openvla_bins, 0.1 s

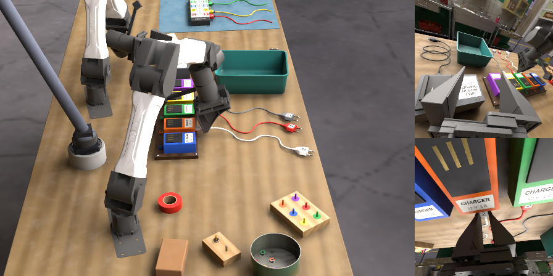R -8 -30 1971, 30 79 53, -3 -55 83, 17. L -136 -306 2186, 93 30 -22, -34 41 -85, 75. Camera 1950, -2 -82 -57

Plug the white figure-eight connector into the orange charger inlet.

128 128 128 128 128 128 23 128 128 128 128 128 128 255
